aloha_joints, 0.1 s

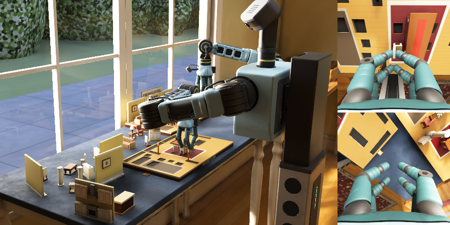R joints 94 66 -81 95 -87 102 -108, 482 -359 201, 0 0 -100, 73 -69 0, 16, tips 19 -17 131, 19 16 131, -19 16 131, -19 -17 131. L joints 73 17 -86 106 -107 95 -2, 371 -12 57, 1 2 -100, 0 -100 -2, 0, tips 19 9 130, 19 -7 131, -19 -6 130, -19 5 130. Torso joints 650. Base. Camera -484 1483 671, 51 -81 -27, -84 -54 1
[1.270, 0.291, -1.494, 1.847, -1.862, 1.657, -0.036, 0.00, 0.019, 0.009, 0.130, 0.019, -0.007, 0.131, -0.019, -0.006, 0.130, -0.019, 0.005, 0.130, 1.636, 1.158, -1.414, 1.653, -1.527, 1.782, -1.884, 0.15, 0.019, -0.017, 0.131, 0.019, 0.016, 0.131, -0.019, 0.016, 0.131, -0.019, -0.017, 0.131, 0.650, 0.000, 0.000, 0.000]

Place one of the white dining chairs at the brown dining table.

[1.264, 0.293, -1.500, 1.846, -1.870, 1.649, -0.037, 0.00, 0.019, 0.000, 0.126, 0.019, 0.008, 0.123, -0.019, 0.007, 0.123, -0.019, -0.007, 0.123, 1.636, 1.158, -1.414, 1.653, -1.527, 1.782, -1.884, 0.15, 0.019, -0.017, 0.131, 0.019, 0.016, 0.131, -0.019, 0.017, 0.131, -0.019, -0.016, 0.131, 0.650, 0.000, 0.000, 0.000]
